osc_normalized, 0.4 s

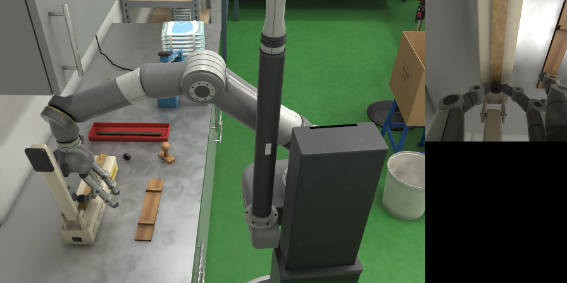R 102 662 1018, -9 1 -100, -14 -99 0, 20, tips 0 -23 175, 30 95 176, 0 20 177, -30 106 172. Base. Camera -863 333 1980, 77 -5 -63, -8 -100 -2

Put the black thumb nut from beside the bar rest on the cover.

[-0.004, 0.004, -0.054, 0.000, 0.000, 0.000, 0.94, 0.000, -0.025, 0.010, 0.000, 0.000, 0.000, 0.000, 0.026, 0.013, 0.000, -0.010, 0.005, 0.000, 0.000, 0.000]
